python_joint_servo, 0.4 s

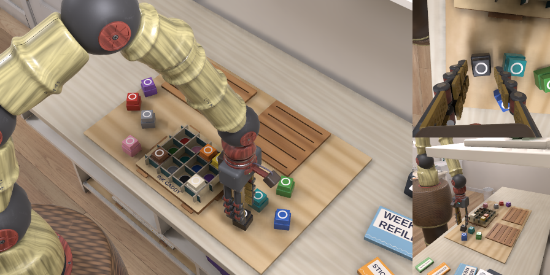R joints 51 13 45 99 0 24 -117, 327 -365 901, 0 0 -100, 91 -41 0, 41. Torso joints 305. Base. Camera -449 -526 2109, 61 18 -77, 20 -98 -7
arm.servo_j([0.889, 0.220, 0.780, 1.721, -0.001, 0.415, -2.039])
arm.gripper.move(0.041)
torso.move(0.305)
base.move(0.000, 0.000, 0.000)

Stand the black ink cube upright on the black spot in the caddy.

arm.servo_j([0.887, 0.256, 0.796, 1.701, -0.001, 0.386, -2.079])
arm.gripper.move(0.024)
